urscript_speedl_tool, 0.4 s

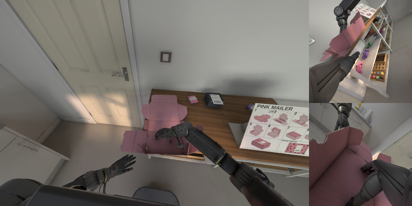R 60 666 295, -3 100 1, -97 -3 25, 81, tips 13 -11 103, 18 89 104, 3 90 105, -11 90 102, -24 88 85. L -180 731 136, 16 98 14, -75 21 -62, 23, tips 47 -87 63, 22 -116 87, 4 -129 85, -15 -122 82, -33 -104 71. Base. Head 7 46. Camera 1539, 0 72 69, 100 0 0

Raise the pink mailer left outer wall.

speedl(in_tool([0.000, 0.000, 0.000, 0.00, 0.00, 0.00]), a=5) # right
rq_move(24) # right
set_thumb([0.002, 0.004, -0.001]) # right
set_index([0.000, 0.000, 0.000]) # right
set_middle([0.000, 0.000, 0.000]) # right
set_ring([0.000, 0.000, 0.000]) # right
set_little([0.000, 0.000, 0.000]) # right
speedl(in_tool([-0.001, -0.044, 0.047, 0.48, -0.08, -0.30]), a=5) # left
rq_move(182) # left
set_thumb([0.000, 0.000, 0.000]) # left
set_index([0.000, 0.000, 0.000]) # left
set_middle([-0.003, -0.001, -0.003]) # left
set_ring([0.000, 0.000, 0.000]) # left
set_little([0.000, 0.000, 0.000]) # left
set_base([0.000, 0.000, 0.000])
set_head([0.00, 0.00])
